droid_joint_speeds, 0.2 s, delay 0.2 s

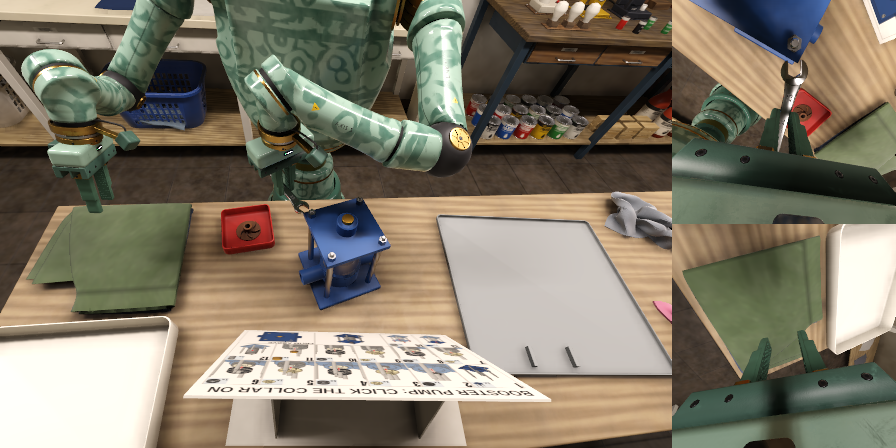R joints 22 35 -9 122 160 142 -134, 445 -315 172, 34 -2 -94, 91 25 33, 38. L joints 68 15 -73 113 123 -138 9, 353 21 190, -1 0 -100, 71 -70 -1, 13. Torso joints 389. Base. Camera 770 148 660, -59 -2 -81, -14 99 8

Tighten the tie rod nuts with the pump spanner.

[0.00, 0.00, 0.00, 0.00, 0.00, 0.00, 0.00, 0.65, -0.01, 0.10, 0.05, 0.00, 0.00, 0.00, -0.11, 1.00, 0.000, 0.000, 0.000, 0.00]
